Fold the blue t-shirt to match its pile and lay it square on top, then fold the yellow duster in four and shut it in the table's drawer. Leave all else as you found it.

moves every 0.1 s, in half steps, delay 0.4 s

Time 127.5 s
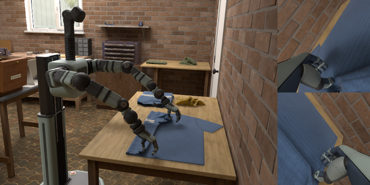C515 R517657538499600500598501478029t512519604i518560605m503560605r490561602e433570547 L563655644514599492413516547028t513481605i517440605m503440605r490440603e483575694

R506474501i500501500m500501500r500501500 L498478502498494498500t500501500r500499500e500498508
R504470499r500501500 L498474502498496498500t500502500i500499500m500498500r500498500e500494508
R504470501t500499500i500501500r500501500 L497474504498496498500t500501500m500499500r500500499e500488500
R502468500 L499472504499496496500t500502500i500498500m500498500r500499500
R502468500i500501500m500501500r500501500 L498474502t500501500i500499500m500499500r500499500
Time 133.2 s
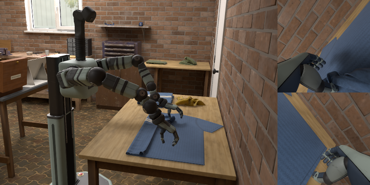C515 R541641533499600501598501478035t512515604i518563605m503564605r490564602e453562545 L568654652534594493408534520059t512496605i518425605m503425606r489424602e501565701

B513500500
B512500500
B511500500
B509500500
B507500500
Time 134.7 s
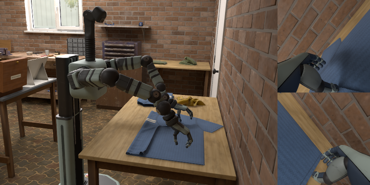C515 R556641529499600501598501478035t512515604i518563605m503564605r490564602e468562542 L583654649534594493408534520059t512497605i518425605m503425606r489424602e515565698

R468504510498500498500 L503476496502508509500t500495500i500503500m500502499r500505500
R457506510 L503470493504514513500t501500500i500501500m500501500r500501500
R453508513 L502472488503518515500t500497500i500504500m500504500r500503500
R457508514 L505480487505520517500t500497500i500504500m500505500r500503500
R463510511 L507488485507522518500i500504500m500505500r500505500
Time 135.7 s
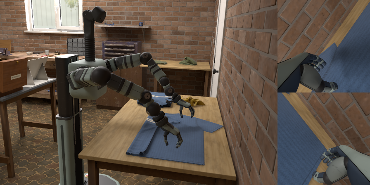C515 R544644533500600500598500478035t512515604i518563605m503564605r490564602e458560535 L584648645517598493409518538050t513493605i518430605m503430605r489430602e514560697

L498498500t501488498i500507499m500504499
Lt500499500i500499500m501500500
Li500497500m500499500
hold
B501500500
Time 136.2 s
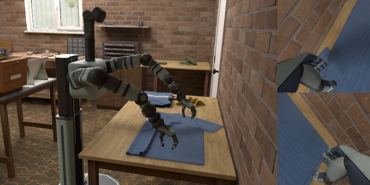C515 R540646534500600500598500478035t512515604i518563605m503564605r490564602e455560533 L585647641506600496416507554040t513488605i518435606m503434605r489434602e514561694

B502500500
B504500500
B505500500
B507500500
B508500500
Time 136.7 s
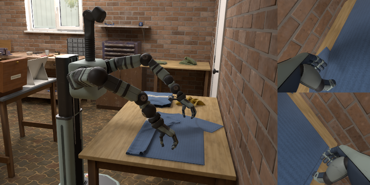C515 R540646534500600500598500478035t512515604i518563605m503564605r490564602e455560533 L585647641506600496416507554039t513486605i518434605m503435605r489434602e515561694

B509500500
B510500500
B512500500
B513500500
B514501500
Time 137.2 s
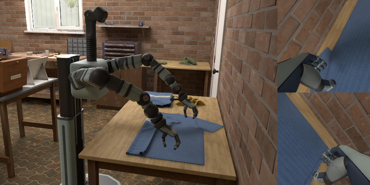C515 R543646533500600500598500478035t512515604i518563605m503564605r490564602e458560532 L588647641506600496416507554039t513486605i518434605m503435605r489434602e518561693

B514501500
B515500500
B515500500
B516500500
R498498502 B517500500
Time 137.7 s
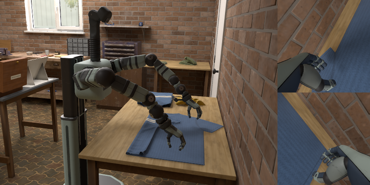C515 R549646531500600500598500478035t512515604i518563605m503564605r490564602e465560531 L595647639506600496416507554039t513486605i518434605m503435605r489434602e524561692

B517500500
B516500500
B516500500
B516500500
B516501500
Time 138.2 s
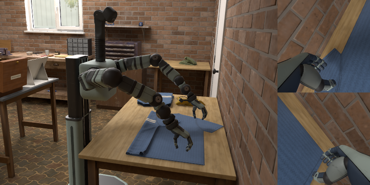C515 R557646530500600500598500478035t512515604i518563605m503564605r490564602e473560529 L603647637506600496416507554039t513486605i518434605m503435605r489434602e532561690

B516501500
B515500500
B514500500
B513500500
B512500500
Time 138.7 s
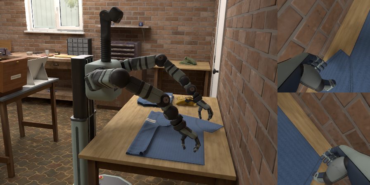C515 R566646528500600500598500478035t512515604i518563605m503564605r490564602e482560527 L612647635506600496416507554039t513486605i518434605m503435605r489434602e541561688

B511500500
B510500500
B509500500
B507500500
B506500500
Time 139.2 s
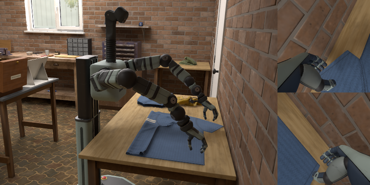C515 R573646526500600500598500478035t512515604i518563605m503564605r490564602e489560525 L619647634506600496416507554039t513486605i518434605m503435605r489434602e548561686

B504500500
B503500500
hold
hold
hold
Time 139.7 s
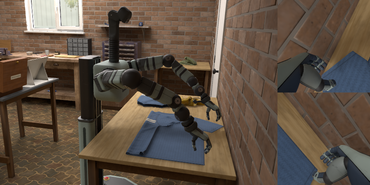C515 R578646525500600500598500478035t512515604i518563605m503564605r490564602e493560524 L624647633506600496416507554039t513486605i518434605m503435605r489434602e553561685

R495506503 L501506504500502500500
R493516503 L505514505502504502500i500501500r500501500
R493526503 L507522503502506502500
R493530503 L509524504502506502500
R491532502 L509526506502506502500
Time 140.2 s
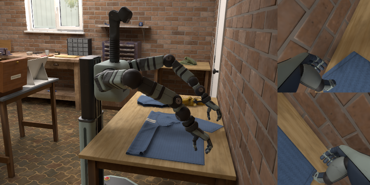C515 R578646525500600500598500478035t512515604i518563605m503564605r490564602e494560524 L624647633506600496416507554039t513486605i518434605m503435605r489434602e553561685

R491530502 L509526506502506502500
R491526502 L507522505502506502500
R493520503 L505516505502506502500
R495510503
R497502504
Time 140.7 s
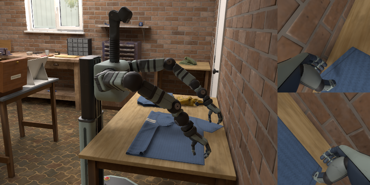C515 R577653525500600500598500478035t512515604i518563605m503564605r490564602e495563524 L627653633503600498418504558039t513486605i518435605m503435605r490434602e554567683

hold
L497498504
hold
R498500502 L498502502
R498504502 L498504502
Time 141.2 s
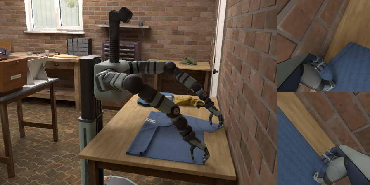C515 R576658525500600500598500478035t512515604i518563605m503564605r490564602e496566524 L628657634502600499421502561039t513486605i518435605m503435605r490434602e555572681

R498504502 L498504502
R500504502 L498504502
R500504502 L498506502
R498504502 L498506502
R498506502 L498506502
Rt500501500i500499500m500499500r500498500 L498506502t500498500i500502500m500502500r500502500
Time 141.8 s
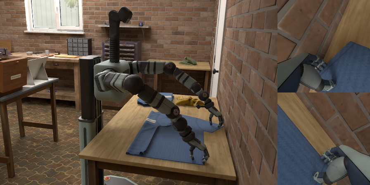C515 R576659525500600500598500478035t512515604i518563605m503564605r490564602e496566524 L629658634502600499421502561039t513486605i518435605m503435605r490434602e555573681

R496506501t501504500i500498500r500496500 L495506503t500495499m500501500r500504500
R496506501t502515498i499492499m500496499r500495500 L495506505t501486497i500507499m500503499r500506500
R494506501t503526493i499486497m501493498 L495506505t502475493i500513497m500507498
R494506501t503532489i499483495m501490498r500497500 L495506503t503469489i499518495m500510498r500504500
R496504501i500486495m500491498r500496500 L495504505t503476491i499515496m500509498r500504500
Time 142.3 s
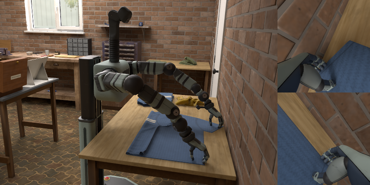C515 R576659525500600500598500478035t512515604i518563605m503563605r490563602e496567524 L628659634502600499421502561038t512486605i518436605m503435605r490435602e555575680

R493502503t501510496i500491497m500494499r500494500 Lt501488496m500507499r500505500
R491504502t500506498i500492498m500496500r500495500 L495504507t501494499i500509498m500504500r500505500
R493504503t500503499i500493499r500496500 L495506507t501497500i500508499r500505500
R491504502t500502500r500497500 L493506507t500500501i500506499m500502501r500505500
R491506502i500493499m500497500r500497500 L493508507t500501501r500504500
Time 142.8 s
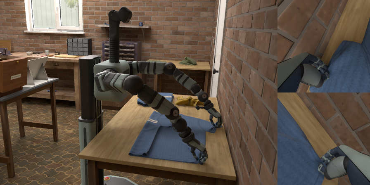C515 R575660525500600500598500478001t514539599i517551603m504554603r490556602e496567524 L628660634502600499421502561002t514461598i517448603m503445603r490442602e555574681

R491508502 L492508509t500502501i500505499r500503500
R491508502t500506498i500492498m500497500r500498500 L492508509t500501501r500502500
R491508502t500509497i500491497m500496499r500498500 L493508507t500496499i500507499m500502500
R491506502t501512495i500489496m500495499 L493510507t501492497i500509497m500504499r500501500
R489508502t501516493i499486495m500494498 L491510506t502483492i500514495m501506498r500501500
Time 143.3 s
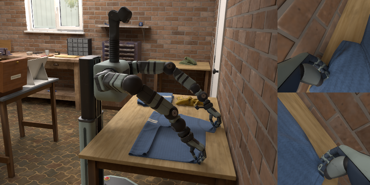C515 R574660526501600500598499478001t514537600i517550604m504551603r490550602e495567523 L627659635502600498421503561001t514462601i517449604m503448604r490450602e555573682

R489508504t502518491i499484494m500493497r500499500 L490508508t502481490i500516494m501507498r500502500
Rt502519489i499483493m500492497r500498500 Lt503480489i499517493m500507498
R491508502t502520489i499482493 L493508507t503480488i499518492m500507497r500502500
R491508502i498482492m501492497r500498500 L493510507t503479488i499519492m500507497
R491508502t501521488 L493510507m501507497
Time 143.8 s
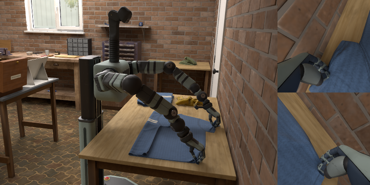C515 R574659526501600500598499478000t515538601i518550604m503550604r490547602e494566523 L626659636503600498421503561000t514462601i517450605m503451604r490452602e555573683

R491508502i497481492m501493497r500498500 L493508505i493516493m500507497r500501500
Li494518492r500502500
R494506501t502521488m500493497 Lm500507497
Rt503522488 L497508506i499520491
R496508499i503480492 Lt502480488m501507497
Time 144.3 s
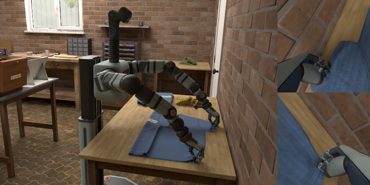C515 R573659526501600500598499478000t516539601i520549605m504547604r490545602e494566523 L626659636503600498421503561000t516460601i522451605m504452604r490455602e555572684

Rt503522487m501493497 Li495518492m501507497
Ri502479491r500499500
Rt501523487 Li497519491
Li499520491
hold
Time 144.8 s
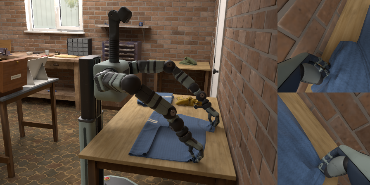C515 R572659526501600500598499478000t514539601i515550605m503546604r490543602e494566523 L625659637502600498421503561000t515460601i521451605m503453604r490456602e555571684

Rt502523487m500495498
Rr500499500 Lt503479488
Ri501478490
R494506499t502523486m501494497 L495502503500498500500
R494504499498500500500 L495494503500496500500r500501500
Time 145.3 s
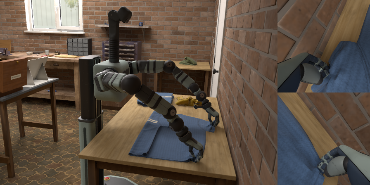C515 R572659527501600500598499478000t515539602i516550606m503543603r490542602e494566523 L625659636502600498421503561000t514459601i519450605m503453604r490457602e555571684

R496500499 L495486503500496500500i498521491m501508497
R494496501 L493478505500496500500
R494492501498500498500 L491474504500494500500m500508496
R494490501499500496500 L489472504500494500500t503479487i499522490m500508496r500501500
R495488503499500496500 L489470504498494500500
R495488503499500496500 L489470504498494500500
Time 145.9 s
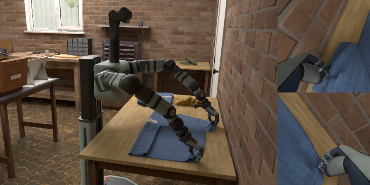C515 R572659526501600500598499478000t515539602i516550606m503544603r490541602e493566522 L625657637502600498419503559000t513459601i517450606m504453604r490457602e555569685

R495486503499500496500 L489470504500494500500t503479487
R493486503499500496500 L487470506500494500500
R493488503499500496500 L483470505500492498500
R491488502499500496500 L478470506500492498500
R489486502499500494500 L475468505500492500500
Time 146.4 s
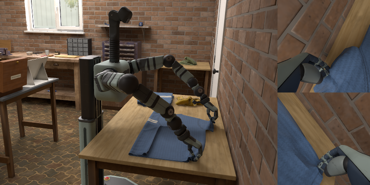C515 R571657526505600499598495478000t515539602i516550606m503544603r490541602e490565521 L622650637503600498416504555000t514459601i520451606m503454604r490458602e554562687

R489486504499500494500 L470468508500492500500
R489488504499500496500 L468470508498492500500
R487488506499500496500 L468474510498492500500
R487488504499500494500 L466474510500492500500
R485490503499500494500 L464474509500492500500
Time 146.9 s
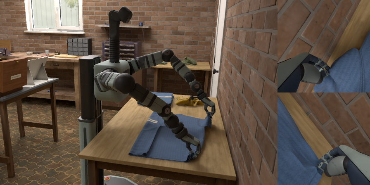C515 R570654527509600498597490478000t515539602i516550606m503544603r490541602e486564519 L617642638504600498413504548000t514459601i520451606m503454604r490458602e551553690

R485490503497500495500 L461476511500492500500
R485490505497500495500 L457478510500492500500
R485492505499500494500 L457480510500492500500e487480514
R485492505499500494500 L455482512500492500500
R483492505499500494500 L455484512500492500500
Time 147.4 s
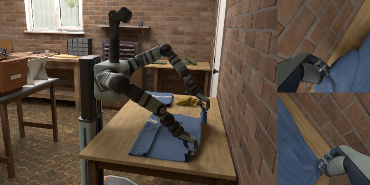C515 R566651527514599497597486478000t515539602i516550606m503544603r490541602e481564517 L608634640505600498409505542000t514459601i520451606m503454604r490458602e547544693

R483492505499500494500 L453486511500492500500
R483496505499500496500 L453490511500492500500
R483496505499500496500 L453494511500492500500
R483496505497500493500 L451498513500492500500
R483498505497500493500 L451500513500492500500
